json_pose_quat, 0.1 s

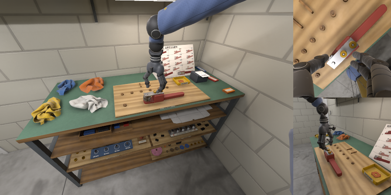R 757 -138 123, 1 0 -100, -67 -74 0, 67, tips 0 -52 177, 15 39 179, -15 37 178. Camera 142 -14 512, 79 -9 -60, -12 -99 0
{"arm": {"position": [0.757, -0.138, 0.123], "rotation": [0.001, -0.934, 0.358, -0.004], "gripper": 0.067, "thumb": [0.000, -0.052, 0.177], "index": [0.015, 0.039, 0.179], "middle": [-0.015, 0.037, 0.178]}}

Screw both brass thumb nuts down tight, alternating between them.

{"arm": {"position": [0.757, -0.140, 0.122], "rotation": [-0.002, -0.990, 0.143, -0.004], "gripper": 0.046, "thumb": [0.000, -0.041, 0.177], "index": [0.015, 0.026, 0.179], "middle": [-0.015, 0.025, 0.178]}}
